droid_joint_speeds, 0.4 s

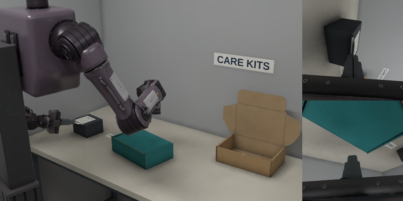R joints 23 17 -40 86 -46 -46 42, 528 23 160, 37 42 -83, -74 67 0, 0. L joints -41 32 3 80 3 38 -58, 345 413 85, 96 -17 -23, 24 2 97, 0. Torso joints 912. Base. Camera -509 -1260 832, 60 73 -33, 77 -64 -3

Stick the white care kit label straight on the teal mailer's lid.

[0.04, -0.05, 0.18, 0.19, -0.40, -0.18, 0.27, 1.00, -0.45, 0.07, 0.24, 0.69, 0.06, -0.29, 0.09, 1.00, 0.000, 0.000, 0.000, 0.000]
